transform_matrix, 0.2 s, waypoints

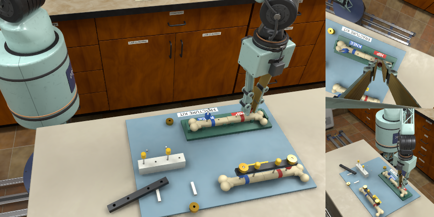R 736 -433 83, 0 0 -100, 96 27 0, 17. Base. Camera 329 -1070 775, 13 69 -71, 98 -18 1
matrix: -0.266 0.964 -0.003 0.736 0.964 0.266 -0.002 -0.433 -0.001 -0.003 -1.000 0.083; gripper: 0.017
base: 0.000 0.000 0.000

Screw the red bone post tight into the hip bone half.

matrix: -0.024 1.000 -0.003 0.736 1.000 0.024 -0.001 -0.434 -0.001 -0.003 -1.000 0.083; gripper: 0.009
base: 0.001 0.000 0.000
